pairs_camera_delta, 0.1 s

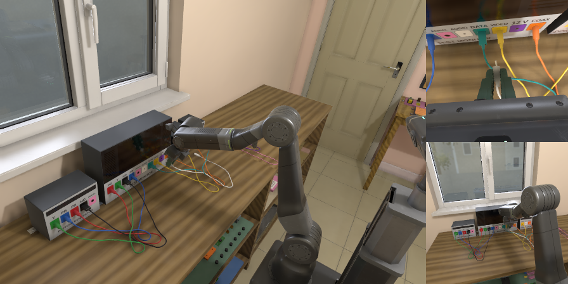R -182 88 1257, -44 61 65, 56 -38 74, 10. Base. Camera 851, 11 -85 -52

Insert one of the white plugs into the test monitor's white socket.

position x=-42 y=+12 z=-19 rotation rx=-0.1 ry=-0.2 rz=+0.2 grip=-10 | base forward=+0 left=+0 turn_left=+0.0
